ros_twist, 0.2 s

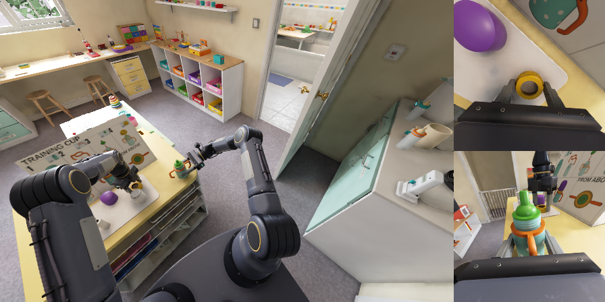R 567 -75 46, -7 98 -21, 100 7 0, 58. L 610 160 23, 0 0 -100, 77 -64 0, 59. Base. Camera 41 -42 730, 56 -35 -75, -53 -85 0

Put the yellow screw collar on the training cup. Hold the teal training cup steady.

right_twist: {linear: {x: 0.000, y: 0.000, z: 0.000}, angular: {x: 0.00, y: 0.00, z: 0.00}}
right_gripper: {position: 0.048}
left_twist: {linear: {x: 0.001, y: 0.001, z: 0.010}, angular: {x: 0.00, y: 0.00, z: 0.00}}
left_gripper: {position: 0.055}
cmd_vel: {linear: {x: 0.000, y: 0.000}, angular: {z: 0.00}}
